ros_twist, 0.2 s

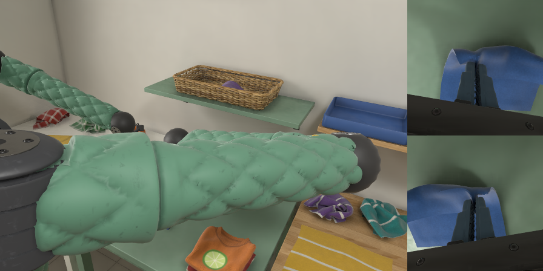R 691 -54 907, 24 13 -96, 1 -99 -13, 5. L 692 119 907, 24 -14 -96, -2 -99 14, 4. Base. Camera -31 -546 1558, 77 43 -46, 50 -87 3

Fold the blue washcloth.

right_twist: {linear: {x: 0.019, y: 0.002, z: -0.013}, angular: {x: 0.00, y: 0.00, z: 0.00}}
right_gripper: {position: 0.007}
left_twist: {linear: {x: 0.020, y: -0.002, z: -0.012}, angular: {x: 0.00, y: 0.00, z: 0.00}}
left_gripper: {position: 0.006}
cmd_vel: {linear: {x: 0.000, y: 0.000}, angular: {z: 0.00}}
